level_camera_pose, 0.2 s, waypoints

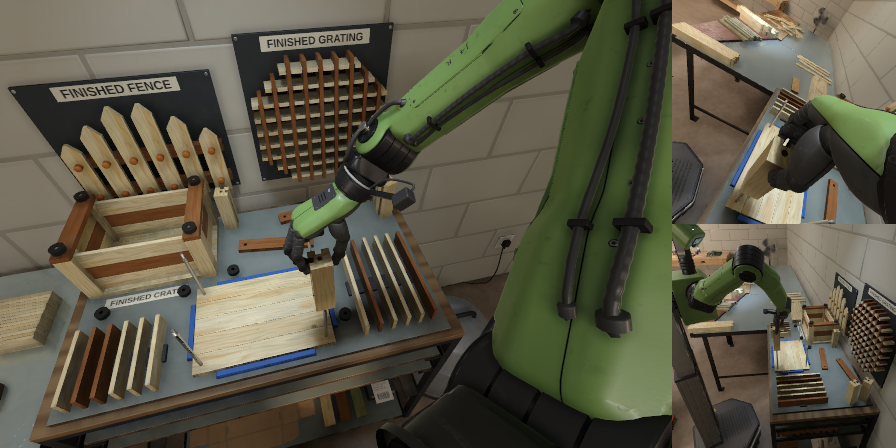R -28 436 322, 0 99 -12, -98 -2 -21, 33, tips 16 22 124, 25 70 126, 6 70 126, -10 43 56. Base. Head -35 47. Camera 1593, 0 73 68, 100 0 0
R493609331500599488402498479033t500500500i500500500m500500500r500500500 B500500500 E500500

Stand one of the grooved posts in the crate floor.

R493610331498600491402496479018t500514497i499492498m500493498
